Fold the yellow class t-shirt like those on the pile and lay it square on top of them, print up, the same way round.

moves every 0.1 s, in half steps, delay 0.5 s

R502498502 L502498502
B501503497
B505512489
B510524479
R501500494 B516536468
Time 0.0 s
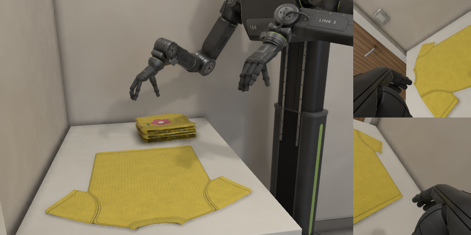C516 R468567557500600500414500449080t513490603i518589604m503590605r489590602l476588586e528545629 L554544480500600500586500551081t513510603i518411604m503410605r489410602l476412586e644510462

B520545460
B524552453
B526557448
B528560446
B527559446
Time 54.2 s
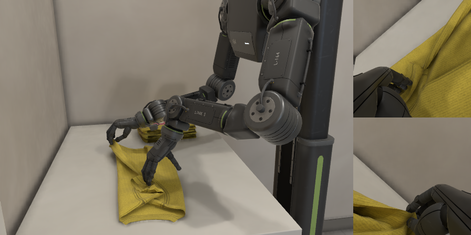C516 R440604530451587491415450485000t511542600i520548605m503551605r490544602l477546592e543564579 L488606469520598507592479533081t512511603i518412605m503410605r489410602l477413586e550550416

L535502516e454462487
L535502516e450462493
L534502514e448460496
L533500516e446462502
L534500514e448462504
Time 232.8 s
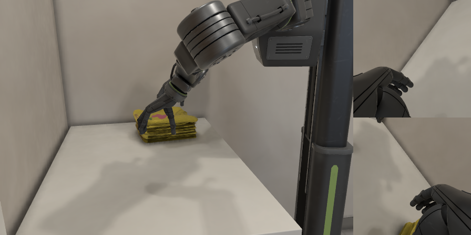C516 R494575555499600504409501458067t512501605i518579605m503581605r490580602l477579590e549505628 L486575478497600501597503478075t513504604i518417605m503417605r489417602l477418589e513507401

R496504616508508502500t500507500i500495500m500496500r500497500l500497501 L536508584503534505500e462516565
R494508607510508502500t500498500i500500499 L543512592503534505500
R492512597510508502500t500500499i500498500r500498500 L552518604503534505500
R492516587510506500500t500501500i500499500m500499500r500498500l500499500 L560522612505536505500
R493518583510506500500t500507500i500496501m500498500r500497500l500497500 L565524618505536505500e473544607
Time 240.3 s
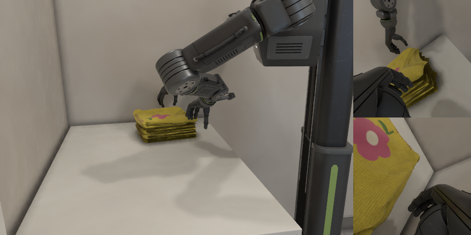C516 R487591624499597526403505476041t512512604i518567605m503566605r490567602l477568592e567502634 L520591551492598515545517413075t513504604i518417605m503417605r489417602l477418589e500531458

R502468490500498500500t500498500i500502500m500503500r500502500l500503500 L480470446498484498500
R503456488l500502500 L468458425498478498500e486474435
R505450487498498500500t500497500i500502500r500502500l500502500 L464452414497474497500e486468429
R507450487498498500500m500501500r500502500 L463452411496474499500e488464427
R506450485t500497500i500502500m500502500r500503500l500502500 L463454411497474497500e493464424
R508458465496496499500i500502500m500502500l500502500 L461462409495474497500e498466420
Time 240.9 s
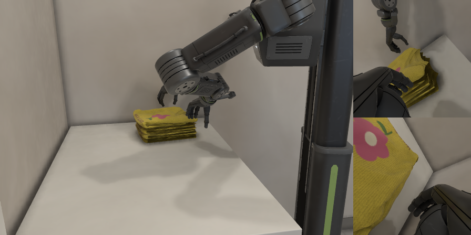C516 R487591624499597526403505476042t512512604i518567605m503567605r490567602l477569592e568502634 L519591550492598515546517413075t513504604i518417605m503417605r489417602l477418589e500530458

R510464439494494499500t500498500i500502500m500502500r500502500l500502500 L458470404495472497500e503466415
R512470419492494498500t500498500i500503500m500502500r500502500l500502500 L453478399495472497500e510468412
R513472409492494500500t500498500m500502500r500502500 L453480399495472495500e515466409
R514474405490494500500t500497500i500503500m500503500r500503500l500502499 L451482399495470495500e519464410
R514476405490494498500 L453482399495470495500e524464411
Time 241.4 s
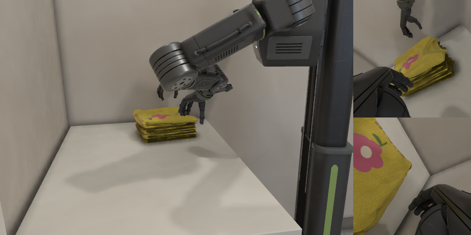C516 R488581622499597525403505475049t512508604i518570605m503570605r490571602l477573592e572498635 L512581533491599512561515422075t513504604i518417605m503417605r489417602l477418589e498524441

R514476405490494498500t500497500i500503500m500503500r500503500l500503499 L453484399495470495500e529462410
R514476403490494498500 L453484399495472495500e534460415
R514476403490494498500t500497500i500503500m500503500r500503500l500505498 L453484399495472495500e538460416
R513478400490494498500 L453484399495472497500e541460421
R509482389490492500500t501497500i500502500m500503500r500502500l500502499 L460486405497472497500e543466430
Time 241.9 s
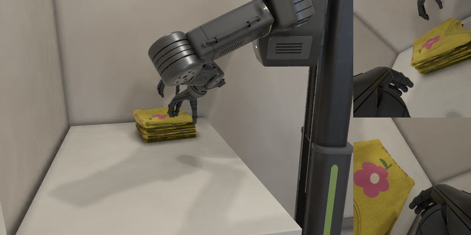C516 R490576607498598520404504471055t512505604i518574605m503573605r490574602l477575592e572498635 L503577514493599507575510435075t513504604i518417605m503417605r489417602l477418589e501517423

R506488374490492500500i500502500r500502500l499503499e430512484 L465492412497472497500
R505494364490490500500t500497500i500502500m500502500r500502500 L472496418498472498500
R504498359490490498500i500502500m500502500r500503500l499504498 L473498422499474496500
R504500357490490498500t500498500i500502500m500502500 L475500422499474496500
R504498355490490498500t500498500i500503500m500503500r500503500l500503499 L475498422499474496500
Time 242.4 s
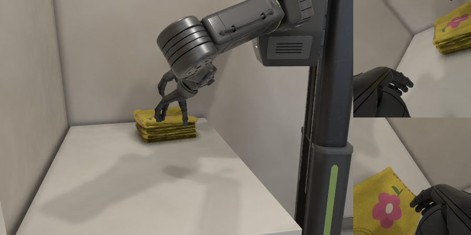C516 R492572590499599515406504467062t512502604i518577606m503577605r490577602l477577591e569498634 L494574497495600504585506448075t513504604i518417605m503417605r489417602l477418589e506511410

R504498355490490500500t500498500e396534443 L475500422498474498500
R504498355490488500500t500497500i500502500m500503500r500502500l500504498e396534435 L477498423498474498500
R504498355490488500500t500498500e398536425 L477500423497474497500
R503498361490490500500m500501500e407536423 L478498427497474497500
R503498398 L484498445498482498500
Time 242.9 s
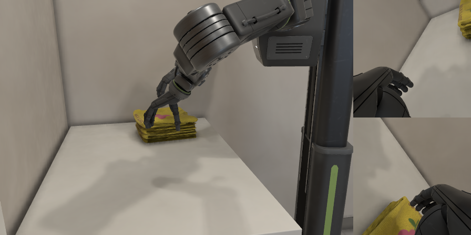C516 R492571562499600508408503461069t512498604i518580606m503580605r489581602l477579590e550504628 L488574479497600502594503466075t513504604i518417605m503417605r489417602l477418589e517506397

R503498441
hold
hold
hold
R502500500
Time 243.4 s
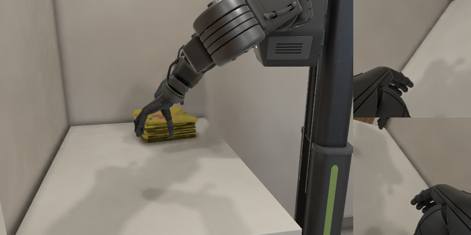C516 R493571534500600502411501454075t512495604i518583606m503583605r489583602l477581589e531510615 L483574464499600500599501483075t513504604i518417605m503417605r489417602l477418589e524503391

hold
hold
R504500501 L502500502
R503500503
hold
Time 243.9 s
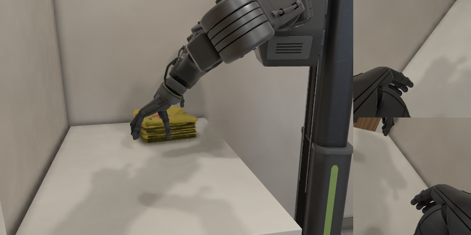C516 R493571529500600501411500454075t512495604i518583606m503583605r489583602l477581589e529511613 L482573462500600500599500486075t513504604i518417605m503417605r489417602l477418589e525503390

hold
R502500500
hold
hold
hold
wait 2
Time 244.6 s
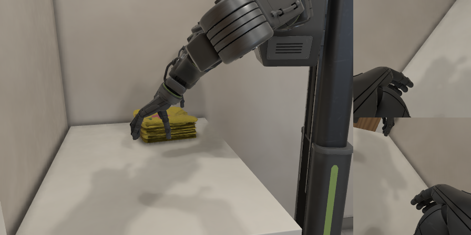C516 R493571529500600500411500454075t512495604i518583606m503583605r489583602l477581589e529511613 L482574462500600500599500485075t513504604i518417605m503417605r489417602l477418589e525503390

hold
hold
hold
hold
hold
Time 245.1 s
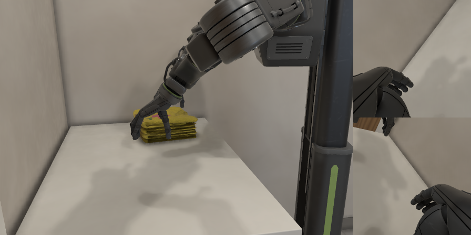C516 R493571529500600500411500454075t512495604i518583606m503583605r489583602l477581589e529511613 L482574462500600500599500485075t513504604i518417605m503417605r489417602l477418589e525503390

hold
hold
hold
hold
hold
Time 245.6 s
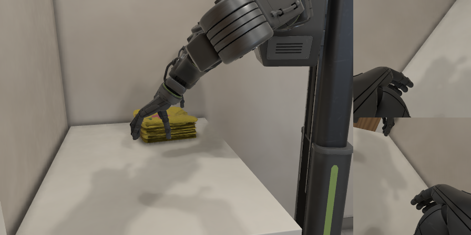C516 R493571529500600500411500454075t512495604i518583606m503583605r489583602l477581589e529511613 L482574462500600500599500485075t513504604i518417605m503417605r489417602l477418589e525503390

done
